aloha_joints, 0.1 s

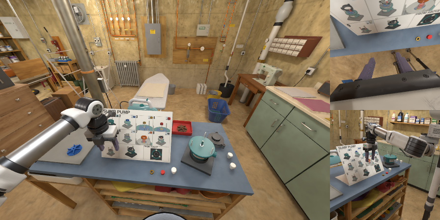R joints -97 99 77 117 76 97 -22, 575 254 195, 0 -1 -100, 0 -100 1, 58. Torso joints 670. Base. Camera 258 0 629, 82 -1 -57, -1 -100 0
[-1.692, 1.723, 1.341, 2.041, 1.323, 1.697, -0.387, 0.53, 0.670, 0.000, 0.000, 0.000]

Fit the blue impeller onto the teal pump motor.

[-1.692, 1.724, 1.340, 2.043, 1.323, 1.697, -0.389, 0.53, 0.670, 0.002, 0.028, -0.015]
